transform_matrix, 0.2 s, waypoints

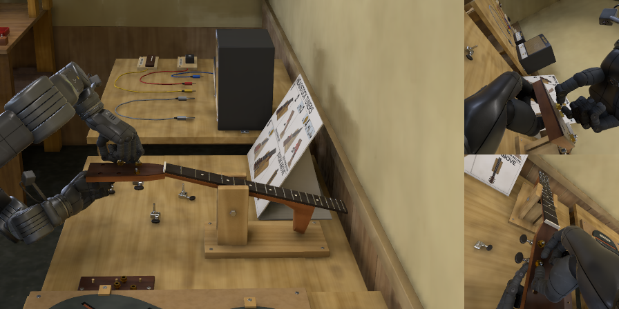R 507 45 196, 0 0 -100, 88 -48 0, 7, tips 17 32 107, 18 62 108, 6 44 74, -10 40 66, -22 39 60. L 498 52 172, 94 -19 29, -20 -98 0, 5, tips 15 -32 124, 16 -59 126, 7 -45 63, -10 -43 56, -22 -42 51. Base. Camera 295 -1468 865, 28 88 -39, 96 -30 2
right matrix: 0.477 0.879 0.000 0.507 0.879 -0.477 0.001 0.045 0.001 -0.001 -1.000 0.196; gripper: 0.007; thumb: 0.017 0.032 0.107; index: 0.018 0.062 0.108; middle: 0.006 0.044 0.074; ring: -0.010 0.040 0.066; little: -0.022 0.039 0.060
left matrix: -0.279 -0.198 0.940 0.498 0.059 -0.980 -0.189 0.052 0.959 0.003 0.285 0.172; gripper: 0.005; thumb: 0.015 -0.032 0.124; index: 0.016 -0.059 0.126; middle: 0.007 -0.045 0.063; ring: -0.010 -0.043 0.056; little: -0.022 -0.042 0.051
base: 0.000 0.000 0.000

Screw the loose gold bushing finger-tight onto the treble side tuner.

right matrix: -0.040 0.999 -0.002 0.507 0.999 0.040 0.000 0.045 0.000 -0.002 -1.000 0.197; thumb: 0.018 0.031 0.107; index: 0.017 0.063 0.109; little: -0.021 0.039 0.060
left matrix: -0.281 -0.195 0.940 0.498 0.060 -0.981 -0.186 0.052 0.958 0.004 0.287 0.173; gripper: 0.000; thumb: 0.021 -0.051 0.118; index: 0.019 -0.041 0.119; ring: -0.011 -0.043 0.056; little: -0.021 -0.041 0.051
base: 0.000 0.000 0.001
